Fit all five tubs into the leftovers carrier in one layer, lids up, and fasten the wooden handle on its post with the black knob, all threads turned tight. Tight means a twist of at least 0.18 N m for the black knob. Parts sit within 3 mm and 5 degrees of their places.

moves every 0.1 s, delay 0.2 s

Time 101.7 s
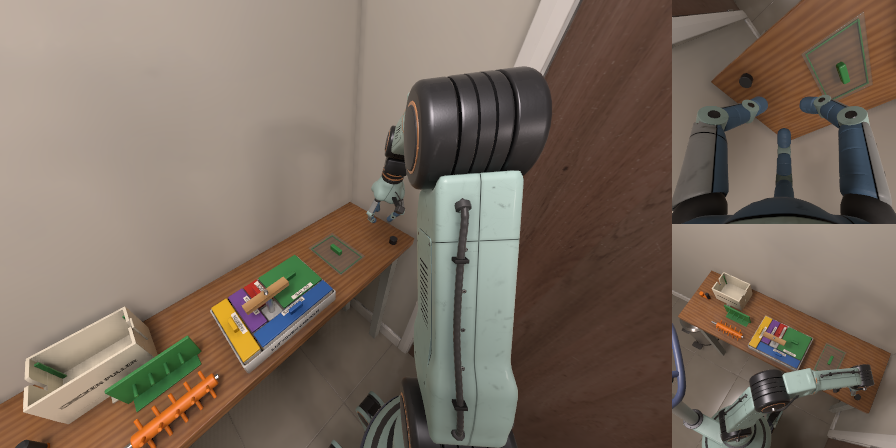C540 R541618397495599514406490533043t500470647i525514646m475515647e532521304 E455540

R524546521494497497500
R513544511497498498500
R506537504
R501526501
R500516500
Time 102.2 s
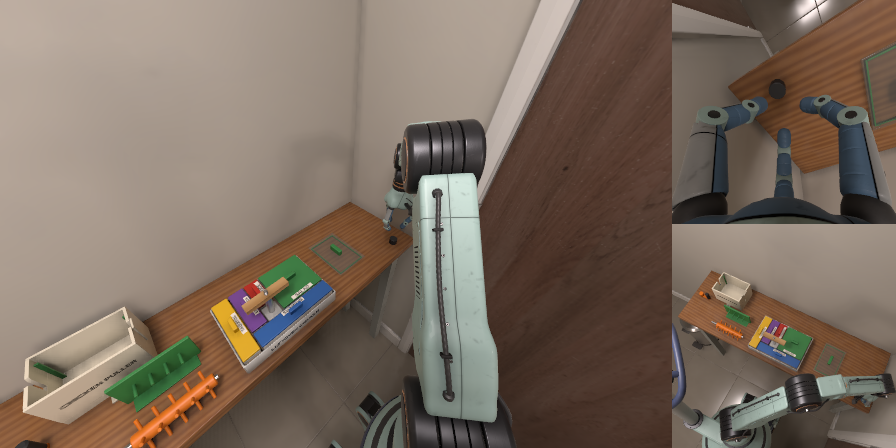C540 R555639407500600499404500527043t500470647i525514646m475515647e540539329 E455540

hold
R499501500
hold
hold
R500500500
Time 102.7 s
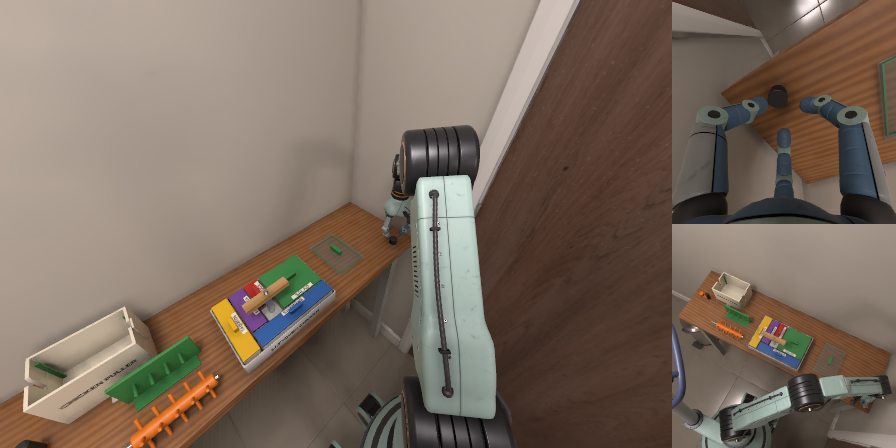C540 R555645407500600500404500527043t500470647i525514646m475515647e540542331 E455540

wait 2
R503506500
R506512500
R506520499
R505524499
R503520500
R501512500
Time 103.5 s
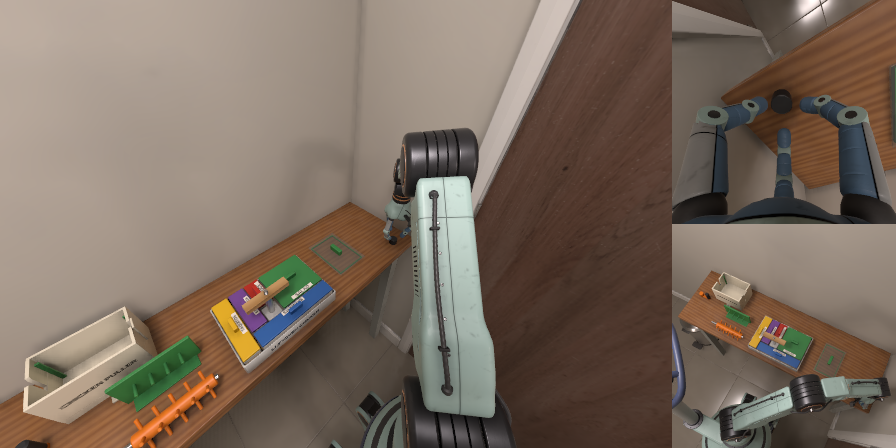C540 R557650407500600500404500527043t500470647i525514646m475515647e541544333 E455540

R500506499
hold
hold
hold
R500500501500500501500t500505500i496498501m505497500
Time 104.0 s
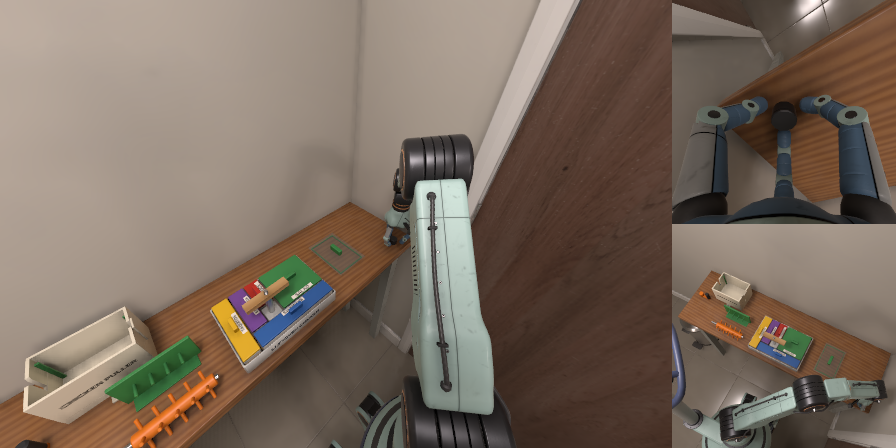C540 R558656407500600500404500527043t500470647i525514646m475515647e541546335 E455540

R499499501
Rt500505500i496498500m505497500
Rt500505500i495497500m505497500
Rt500505500i495497500m505497500
Rt500505500i495497500m505497500
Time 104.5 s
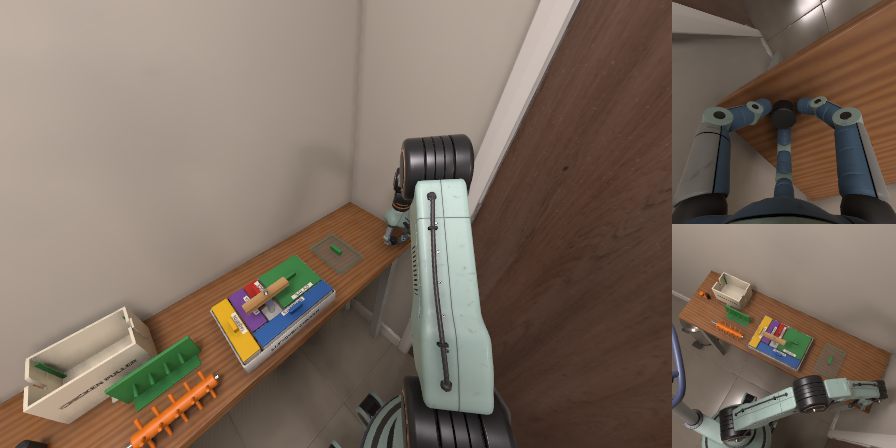C540 R557656407499600500404500527033t500475647i522512647m479512647e542546335 E455540

Rt500505500i495497500m505497500
Rt500503499i496498498m504498498
R500499500t500506497i492496496m508495496
R500494500t500507496i491495494m509494494
R500485500i491495496
R500470500
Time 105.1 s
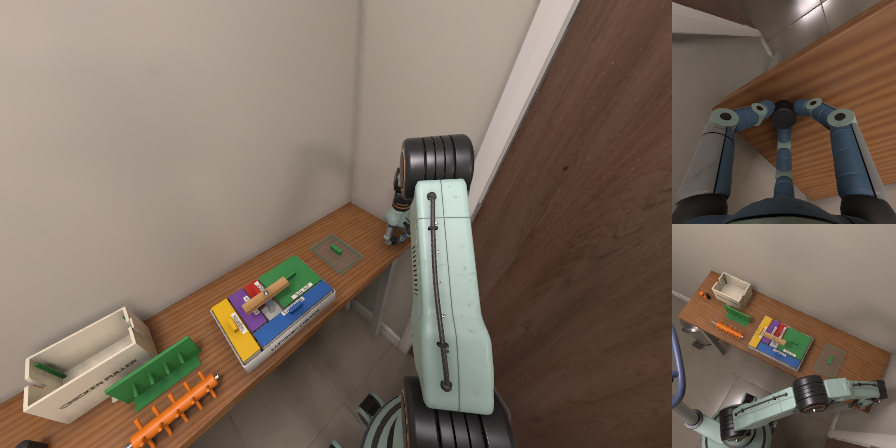C540 R557656407499600500404500527025t500479647i518510647m483510647e542546335 E455540

R500457499500499500500m508495496
R496449496500497500500
R490446492500494500500
R481450485500488500500
R473457479500482500500
